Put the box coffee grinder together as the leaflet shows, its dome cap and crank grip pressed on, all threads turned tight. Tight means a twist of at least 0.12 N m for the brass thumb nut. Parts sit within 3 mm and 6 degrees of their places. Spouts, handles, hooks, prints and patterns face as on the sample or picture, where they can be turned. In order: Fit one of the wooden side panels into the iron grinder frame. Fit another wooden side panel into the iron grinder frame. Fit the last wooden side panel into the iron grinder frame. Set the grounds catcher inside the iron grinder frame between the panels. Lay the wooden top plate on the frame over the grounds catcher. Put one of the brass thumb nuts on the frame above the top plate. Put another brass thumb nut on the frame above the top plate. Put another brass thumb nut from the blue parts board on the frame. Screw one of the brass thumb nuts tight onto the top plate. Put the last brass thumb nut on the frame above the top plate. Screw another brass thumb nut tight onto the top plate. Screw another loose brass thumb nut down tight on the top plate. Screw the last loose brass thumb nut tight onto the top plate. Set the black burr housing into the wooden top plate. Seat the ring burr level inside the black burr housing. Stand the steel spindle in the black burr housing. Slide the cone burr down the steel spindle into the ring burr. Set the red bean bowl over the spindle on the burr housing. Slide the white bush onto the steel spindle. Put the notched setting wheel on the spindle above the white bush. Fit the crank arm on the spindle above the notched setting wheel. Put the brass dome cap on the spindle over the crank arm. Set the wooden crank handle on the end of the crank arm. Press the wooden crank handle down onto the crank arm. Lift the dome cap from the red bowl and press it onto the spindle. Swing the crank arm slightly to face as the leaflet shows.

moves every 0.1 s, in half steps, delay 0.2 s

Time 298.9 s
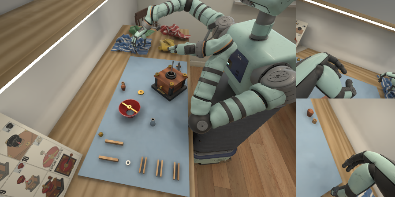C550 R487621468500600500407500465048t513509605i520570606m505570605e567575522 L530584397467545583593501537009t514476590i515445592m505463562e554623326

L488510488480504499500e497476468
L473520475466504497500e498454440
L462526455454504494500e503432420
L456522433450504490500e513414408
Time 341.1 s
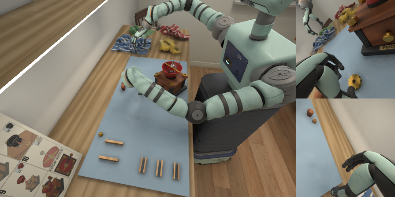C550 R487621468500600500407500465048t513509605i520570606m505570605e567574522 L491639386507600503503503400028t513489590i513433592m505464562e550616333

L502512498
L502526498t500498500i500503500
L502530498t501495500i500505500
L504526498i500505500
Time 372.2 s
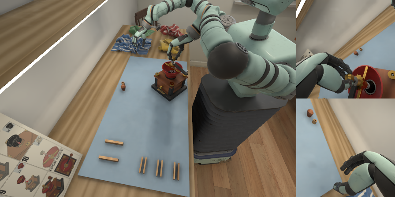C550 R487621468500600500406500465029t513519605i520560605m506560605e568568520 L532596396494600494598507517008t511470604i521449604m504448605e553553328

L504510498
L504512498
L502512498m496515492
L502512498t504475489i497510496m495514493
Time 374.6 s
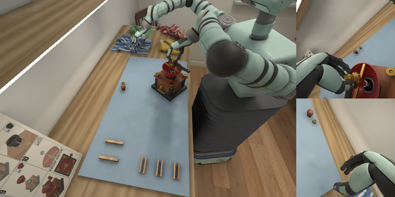C550 R487621468500600500406500465029t513519605i520560605m506560605e568568520 L532600396494599491598508517014t511472604i521446605m503445606e552553329

Li499500500m502500500
L502494498t501503500i499499500m502499500
L502478498e500502500
L502460498i500499500
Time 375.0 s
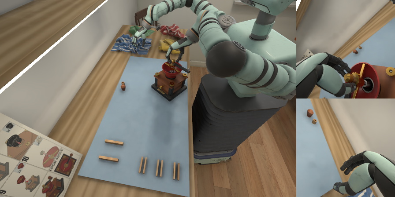C550 R487621468500600500407500465029t513519605i520560605m506560605e568568520 L532600396494599491598508517024t512478604i520442605m504442605e552554329

L490444498
L474436497t500504500i500496500m500497500
L444464494502502498500t500505500i500495500m500495500e486530492
L418496491504504498500e468568495
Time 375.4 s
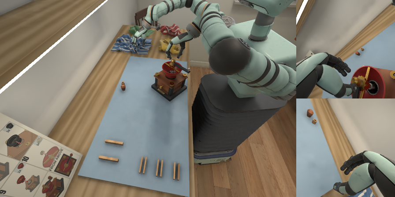C550 R487621468500600500407500465029t513519605i520560605m506560605e568569521 L531592396494599491598508517027t513480604i520441605m506440605e554551329

L406524489504502498500e466584497
L408542489504502498500e468592503
L412548491504502500500e472594509
L416550491504504500500
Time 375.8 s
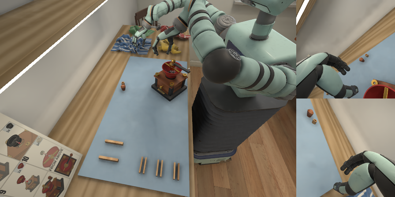C550 R487621468500600500406500465029t513519605i520560605m506560605e568569520 L515590395496600493599505515036t512485604i520436605m506436605e550560328

L420554491504504500500
L420556491504502502500
L420560493504502502500
L422562493504504500500
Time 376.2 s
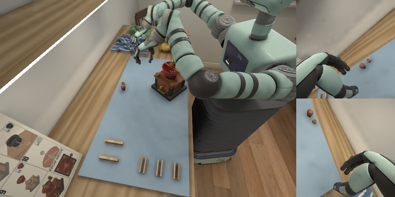C550 R487621468500600500407500465029t513519605i520560605m506560605e568568521 L495601393499600496599502513037t512485604i520436605m506435605e545578331

L426566493
L432570494504502502500
L446570496504502502500
L462566495502502502500
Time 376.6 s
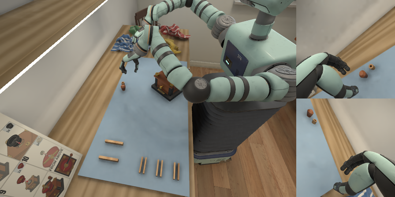C550 R487621468500600500406500465029t513519605i520560605m506560605e568568521 L477615392500600498599500511037t512485604i520436605m506435605e544589337

L478552495
L492534498
L500518500
hold
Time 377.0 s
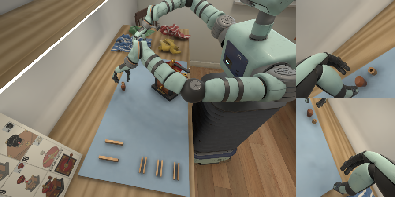C550 R487621468500600500406500465029t513519605i520560605m506560605e568568521 L467629391500600500599500510037t512485604i520436605m506435605e544595341

hold
hold
L504512498
L504528498t500497500i500502500m500502500
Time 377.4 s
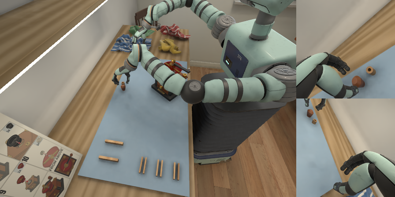C550 R487621468500600500406500465029t513519605i520560605m506560605e568568521 L467631392500600500599500510037t512485604i520436605m506435605e544597342

L502530498t500495500i500504500m500504500
L502526498m500504500
L504514498i500504500m500504500
L504502498t500497500i500504500m500504500
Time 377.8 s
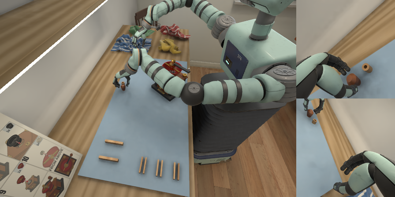C550 R487621468500600500406500465029t513519605i520560605m506560605e568568521 L467637392500600500599500510031t513482604i520439605m506438605e545599342

Li500504500m500504500
Lt500497500i500504500m500504500
Lt500497500i500504500m500504500
Lt500502500i500504500m500505500
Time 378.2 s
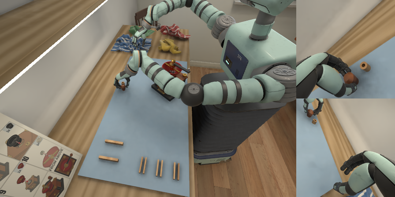C550 R487621468500600500407500465029t513519605i520560605m506560605e568568521 L467639392500600500599500510024t513479604i520443605m506442605e545600342

Lt500498500i500501500m500501500
Lt501491498i500502499m500502499
Lt502484496i499503499m500503498
Li499505498m499505497
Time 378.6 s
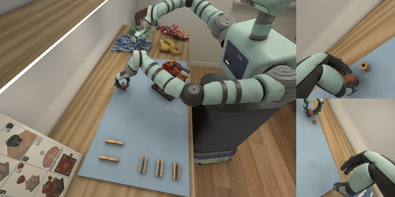C550 R487621468500600500406500465029t513519605i520560605m506560605e568568521 L467639392500600500599500510022t512480604i520445605m506445605e545600342

L504494498t501486496i499507498m499507497
L506480498t501487497i499508498
L508462498500504500500
L522440495502510500500m500507498
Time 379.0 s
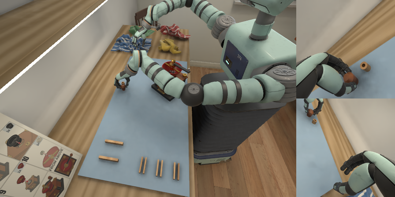C550 R487621468500600500407500465029t513519605i520560605m506560605e568568521 L467638392500600500599500510020t513477604i520445605m505445605e545600342

L538426495502518500500e499474458
L552426490500528502500
L562430490500534502500
L566438490502534500500
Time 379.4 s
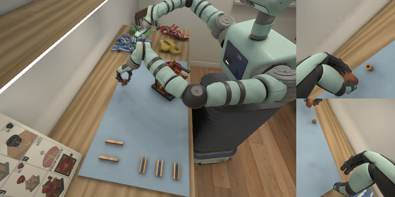C550 R487621468500600500407500465029t513519605i520560605m506560605e568569521 L472626391499600500600501500020t513477604i520445605m505445605e544596336

L568446490502536500500
L566450490500536500500
L566452490500536500500
L566456492502536500500
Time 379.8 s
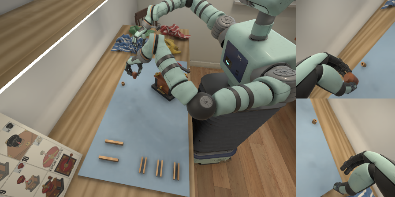C550 R487621468500600500407500465029t513519605i520560605m506560605e568569521 L486613389497600501596503474020t513477604i520445605m505445605e547593323

L566460490502536500500
L566462490500536500500
L566462490500536502500
L566462490500536502500
